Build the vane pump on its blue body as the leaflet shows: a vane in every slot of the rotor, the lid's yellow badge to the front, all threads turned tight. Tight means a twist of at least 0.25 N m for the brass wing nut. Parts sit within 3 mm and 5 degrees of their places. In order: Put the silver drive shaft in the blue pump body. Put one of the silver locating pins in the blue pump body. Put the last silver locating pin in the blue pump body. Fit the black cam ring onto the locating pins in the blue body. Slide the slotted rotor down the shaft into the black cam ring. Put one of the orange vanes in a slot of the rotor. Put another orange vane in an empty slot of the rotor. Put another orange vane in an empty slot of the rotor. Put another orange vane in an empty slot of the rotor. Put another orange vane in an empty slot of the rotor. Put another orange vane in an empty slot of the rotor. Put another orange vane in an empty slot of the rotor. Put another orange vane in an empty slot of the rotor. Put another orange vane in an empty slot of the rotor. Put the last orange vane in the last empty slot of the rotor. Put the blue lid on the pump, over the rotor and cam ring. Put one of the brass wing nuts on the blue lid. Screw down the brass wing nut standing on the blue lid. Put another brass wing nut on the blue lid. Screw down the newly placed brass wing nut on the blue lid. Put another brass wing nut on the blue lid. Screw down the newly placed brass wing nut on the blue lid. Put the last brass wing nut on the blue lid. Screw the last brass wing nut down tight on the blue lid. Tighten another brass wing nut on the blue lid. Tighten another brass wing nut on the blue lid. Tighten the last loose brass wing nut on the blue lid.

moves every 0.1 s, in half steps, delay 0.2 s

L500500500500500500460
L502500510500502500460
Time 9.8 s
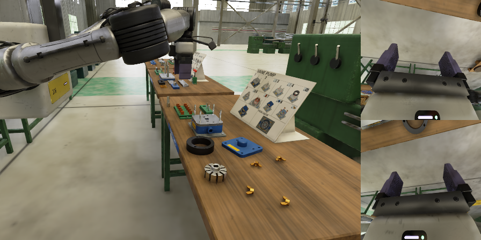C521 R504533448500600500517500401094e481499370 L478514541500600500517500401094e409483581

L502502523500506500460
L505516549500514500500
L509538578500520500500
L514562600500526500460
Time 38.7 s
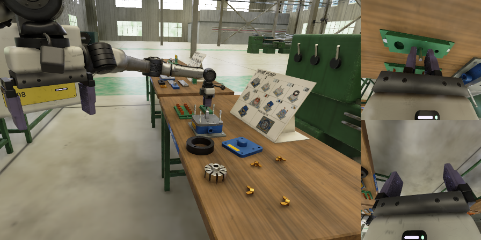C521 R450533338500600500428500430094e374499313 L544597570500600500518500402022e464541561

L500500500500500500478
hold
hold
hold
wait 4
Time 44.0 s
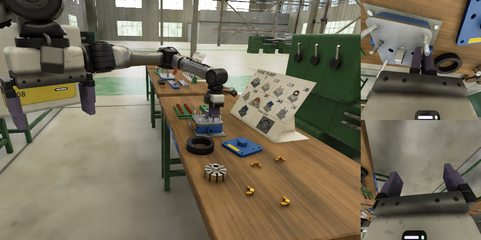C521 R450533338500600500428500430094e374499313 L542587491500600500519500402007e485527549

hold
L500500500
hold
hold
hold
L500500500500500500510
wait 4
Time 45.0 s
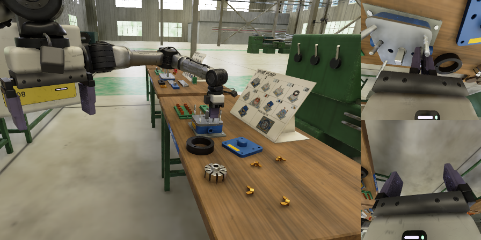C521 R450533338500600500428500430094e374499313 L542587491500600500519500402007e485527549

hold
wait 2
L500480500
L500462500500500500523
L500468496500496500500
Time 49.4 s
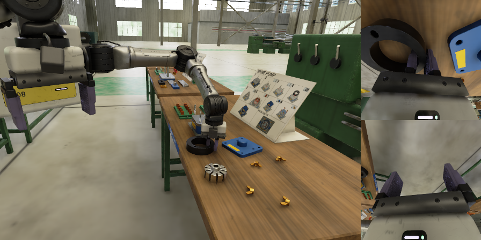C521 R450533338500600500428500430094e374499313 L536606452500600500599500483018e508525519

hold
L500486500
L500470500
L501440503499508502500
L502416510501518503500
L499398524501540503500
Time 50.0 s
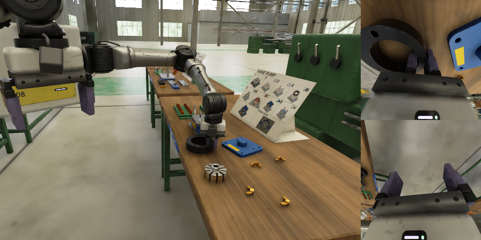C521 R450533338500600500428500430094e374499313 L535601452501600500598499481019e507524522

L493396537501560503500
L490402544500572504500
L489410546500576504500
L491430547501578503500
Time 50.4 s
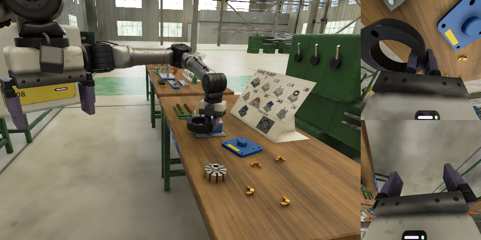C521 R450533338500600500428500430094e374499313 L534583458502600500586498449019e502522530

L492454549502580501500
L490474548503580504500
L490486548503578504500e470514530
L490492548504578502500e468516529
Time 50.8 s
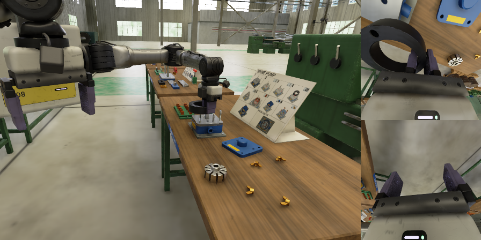C521 R450533338500600500428500430094e374499313 L532572469501600498536498407019e493523542

L490492548504578500500e468520529
L490492548504578500500e468516529
L490494548504578500500
L492492549504578500500
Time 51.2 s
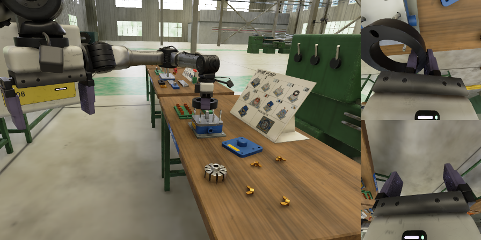C521 R450533338500600500428500430094e374499313 L529571478500600498483498401019e487527548

L492492549504578500500
L492492547504578497500
L492492547504578497500e467516522
L491494547504574497500e464516523
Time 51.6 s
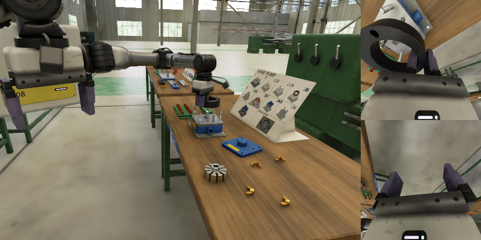C521 R450533338500600500428500430094e374499313 L527572489498600498431498428019e479529554

L492498543502568496500e465510521
L497514530502548496500e475506515
L500530518503526495500e486508506
L501530507503510495500
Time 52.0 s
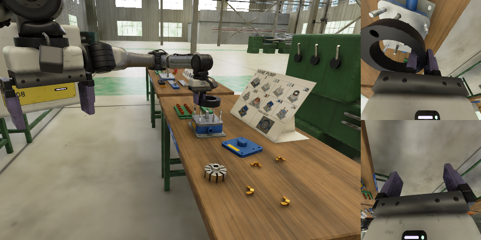C521 R450533338500600500428500430094e374499313 L525573498498600499404498474019e472532558

L502522501
L504508500
hold
hold
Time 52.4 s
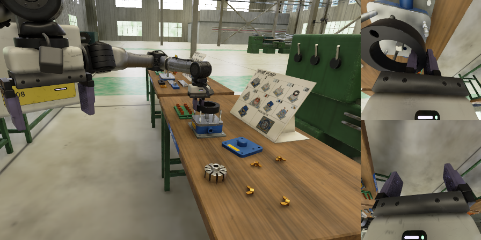C521 R450533338500600500428500430094e374499313 L524580499498600500402498481019e470533559

L502492501501500494500
hold
hold
hold
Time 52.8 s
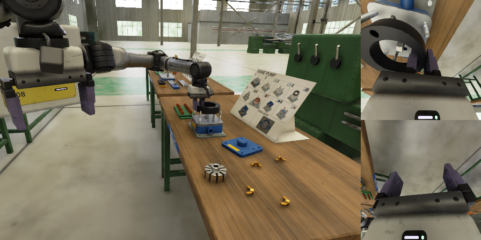C521 R450533338500600500428500430094e374499313 L524580499499600500402499481019e470533559

hold
hold
L506490501
hold
L506490501501502494500
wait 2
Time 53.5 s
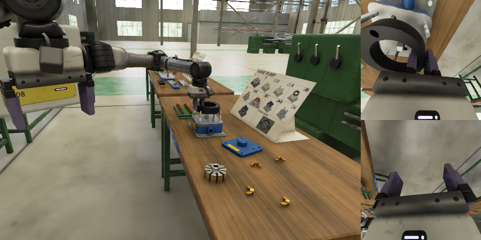C521 R450533338500600500428500430094e374499313 L525580499499600500402499480019e470533559

hold
L504494502
L501498503501502494500
L501500503502504492500
L502500501
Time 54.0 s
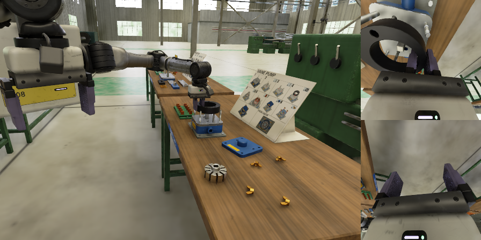C521 R450533338500600500428500430094e374499313 L525580499500600500402500481019e470533560

L504502502
L504502502
L504502502
L504502502
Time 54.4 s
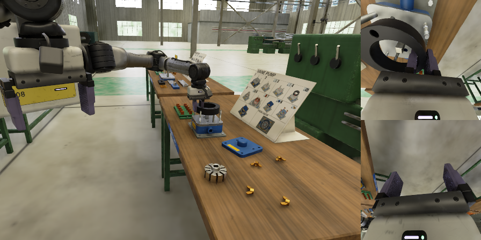C521 R450533338500600500428500430094e374499313 L524582499501600500401502483019e469533560

L504504502
L504504500
L504504500
L504502502
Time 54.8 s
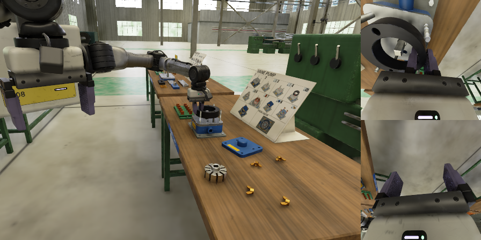C521 R450533338500600500428500430094e374499313 L524585500501600500401501483018e469533560

L504502502
L504504500
L504504500
L504502502
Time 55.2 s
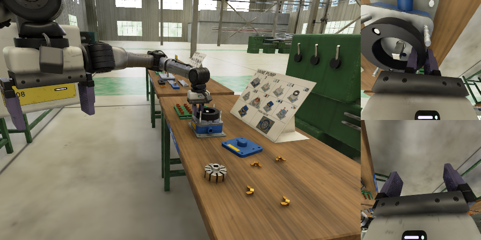C521 R450533338500600500428500430094e374499313 L524587500501600500401501483019e470532560

L504502502
L504504502
L504504500e502508496
L504506500
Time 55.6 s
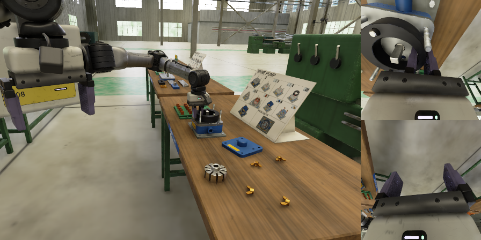C521 R450533338500600500428500430094e374499313 L524590499501600500401501483019e470532560

L504510500
L503492499
hold
hold
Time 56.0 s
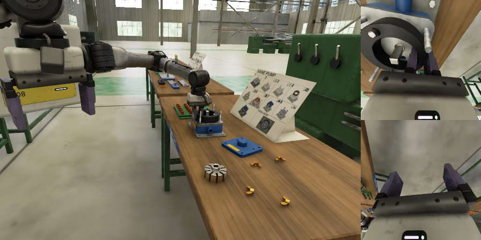C521 R450533338500600500428500430094e374499313 L524590499501600500401502483019e470533560

hold
hold
hold
L504488500
L504484502
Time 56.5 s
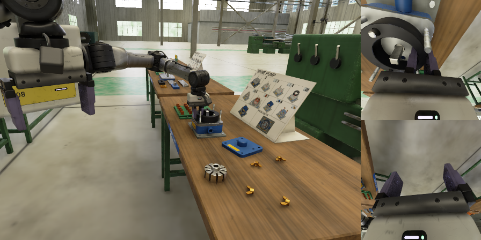C521 R450533338500600500428500430094e374499313 L524590499502600500401502483019e470533560

L504476502
L504470502
L504466500
L504466500
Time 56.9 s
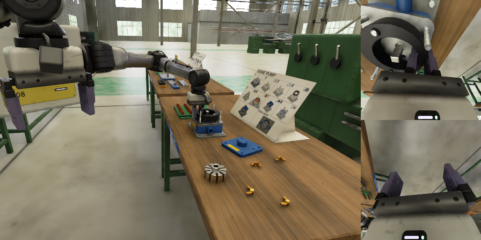C521 R450533338500600500428500430094e374499313 L524588499501600500401502483019e469533560

L504468502
L504470502
L504476502
L504482500
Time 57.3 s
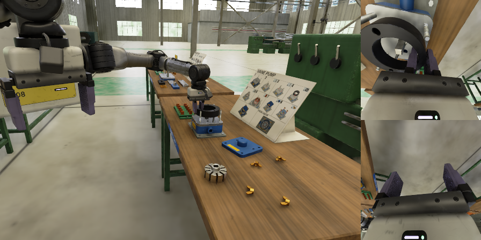C521 R450533338500600500428500430094e374499313 L524582499502600500401502483019e469532560

L504488500
hold
hold
L504492502
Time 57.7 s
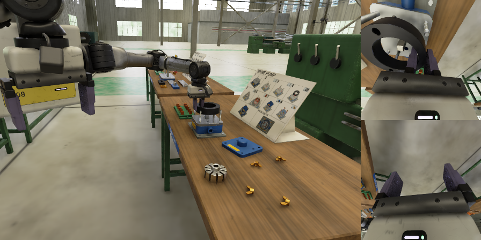C521 R450533338500600500428500430094e374499313 L524580499502600500401502483019e469532560

hold
hold
hold
hold
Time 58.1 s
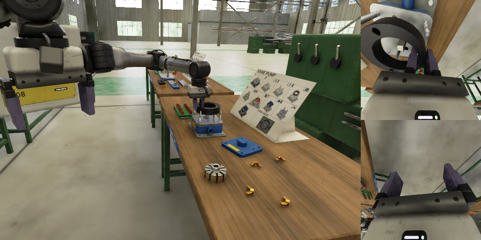C521 R450533338500600500428500430094e374499313 L525580499501600500401502483019e469532560

hold
L504476500
L504460500
L504454500500500496500e497506501
L504462502
L501488503500502496500
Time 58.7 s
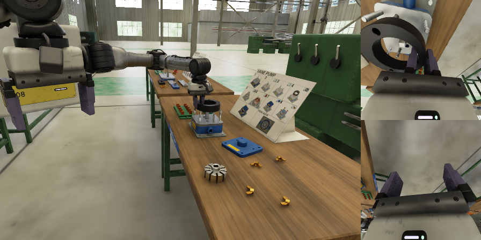C521 R450533338500600500428500430094e374499313 L525575499502600500401502483019e469532560

L501514503
L501522503
L502516501
hold
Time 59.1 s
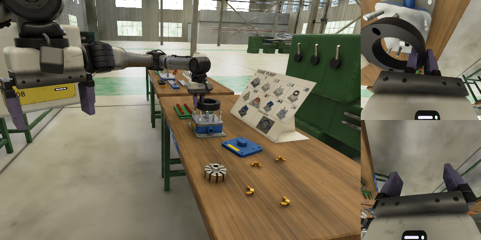C521 R450533338500600500428500430094e374499313 L524576500502600500401501484019e469532560

L504496502
L504492502500502496500
hold
hold
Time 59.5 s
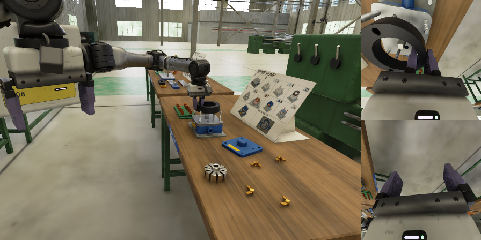C521 R450533338500600500428500430094e374499313 L524579500502600500401502484019e469532560

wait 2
L504492500
L504496500502500496500
L503498499
L503500499
L504500502
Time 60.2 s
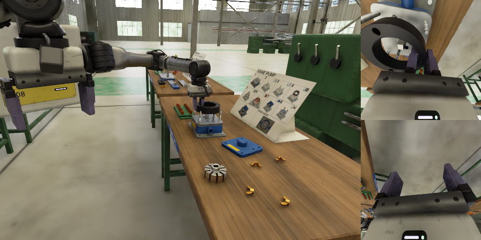C521 R450533338500600500428500430094e374499313 L524579500501600500401501485019e469532560

L504502502
L504502502
L503504499e502506496
L503504499e502506496
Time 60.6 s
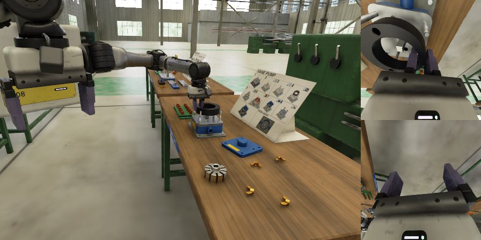C521 R450533338500600500428500430094e374499313 L524581500501600500401501485019e469532560

L504502502e498506499
L504502502
L504502502
L502504501
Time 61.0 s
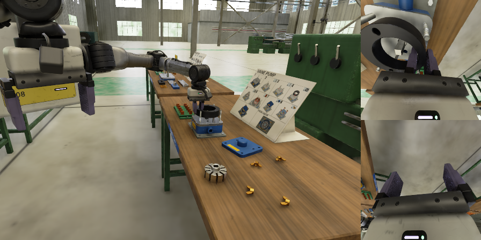C521 R450533338500600500428500430094e374499313 L524584500501600500401501485019e469533560

L502504501
L504502500
L504502500503500495500
L504502502
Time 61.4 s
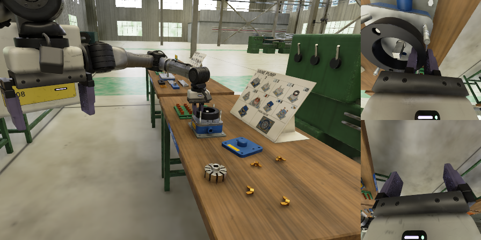C521 R450533338500600500428500430094e374499313 L524586500501600500401501485019e469533560

L502502501
L502504501
L504504500
L504500500500500496500
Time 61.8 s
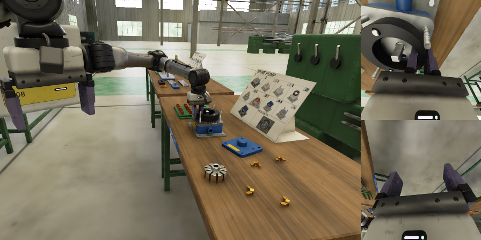C521 R450533338500600500428500430094e374499313 L524589500502600501401502485019e469532560

L504498500
hold
hold
L502492501
hold
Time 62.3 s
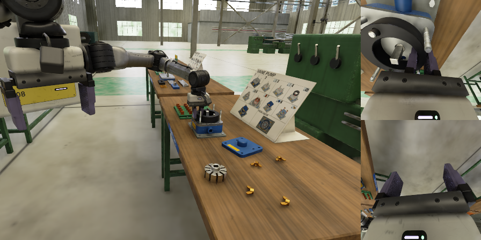C521 R450533338500600500428500430094e374499313 L524590500502600501401502485019e470532560

hold
hold
L503500499500500500515
hold
hold
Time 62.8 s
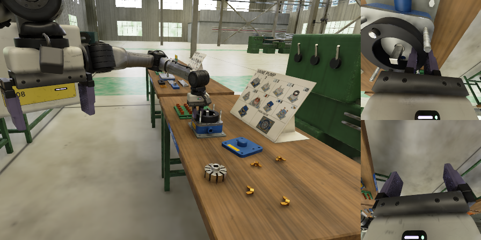C521 R450533338500600500428500430094e374499313 L524590500502600501401502485019e470532560

hold
hold
L499500502
hold
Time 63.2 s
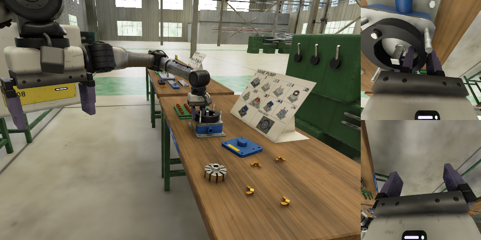C521 R450533338500600500428500430094e374499313 L525590499502600501401502485034e470532559

hold
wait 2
L497500501
L496502500
hold
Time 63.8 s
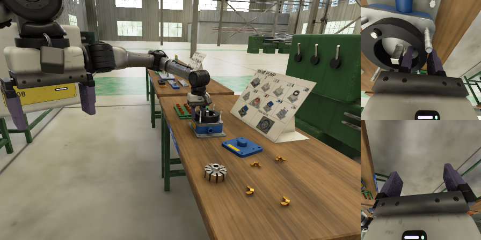C521 R450533338500600500428500430094e374499313 L525590500502600501401502485034e470532560

hold
hold
L502490501
L502476501500500500513
L500456500
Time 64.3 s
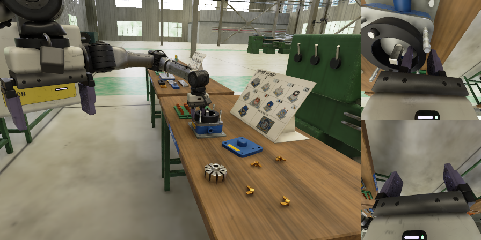C521 R450533338500600500428500430094e374499313 L524590500502600501401502485034e469532560

L499442497
L502448483e513502491
L503468462500498500500
L507486430
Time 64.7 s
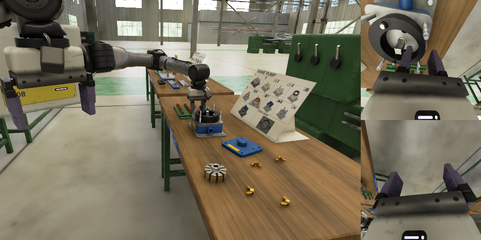C521 R450533338500600500428500430094e374499313 L524581499502600501401502485042e469531560

L510496407499498502500
L510500393499496502500
L510500389500496500500
L509500386500496500500
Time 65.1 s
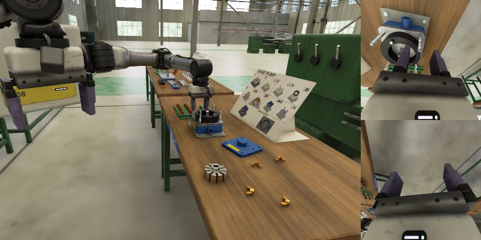C521 R450533338500600500428500430094e374499313 L525577486501600500401501483047e480529554

L510500385
L511500385500496500500
L510498387e562472405
L510498389497496501500e554470402
